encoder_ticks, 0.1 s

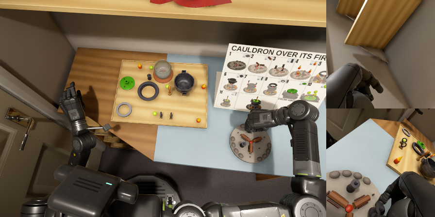R joints 103 89 -89 82 126 -94 -87, 376 -502 52, 0 0 -100, 13 99 0, 3, tips 15 33 124, 16 58 126, 7 45 63, -10 43 56, -22 42 51. L joints 17 14 -21 133 -59 -47 53, 521 213 154, 94 26 -24, -23 -9 -97, 22, tips 15 -21 124, 15 -72 125, 7 -43 74, -10 -40 66, -22 -39 60. Torso joints 188. Base. Camera 120 -179 927, 37 4 -93, 1 -100 -4
3223,3058,1033,2980,3487,978,1064,3,15,33,124,16,58,126,7,45,63,-10,43,56,-22,42,51,2239,2212,1813,3564,1379,1514,2652,22,15,-21,124,15,-72,125,7,-43,74,-10,-40,66,-22,-39,60,188,0,0,2048

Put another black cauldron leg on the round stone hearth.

3218,3062,1035,2960,3482,966,1042,0,17,49,120,19,42,120,7,45,63,-10,42,56,-22,42,51,2239,2212,1813,3564,1379,1514,2653,22,15,-22,124,15,-72,125,7,-43,74,-10,-40,65,-21,-39,59,188,0,0,2048
